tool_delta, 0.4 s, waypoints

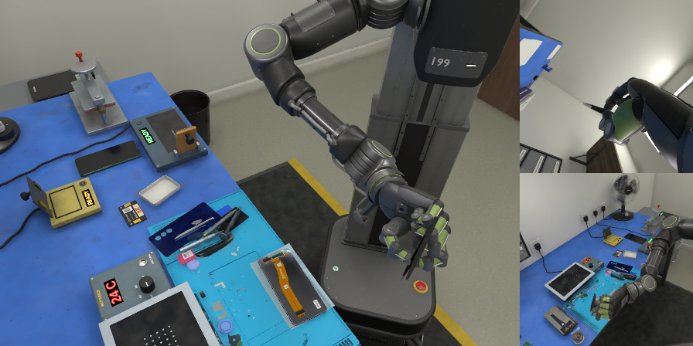R 202 475 321, -44 -4 -89, 89 -15 -43, 0, tips 17 42 97, 23 56 96, 7 50 61, -12 48 55, -26 45 51. Camera 1502, -1 69 73, 100 1 0

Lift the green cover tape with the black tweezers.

R506462504526496510500t504516489i502488491m500500500r500500501l500500501
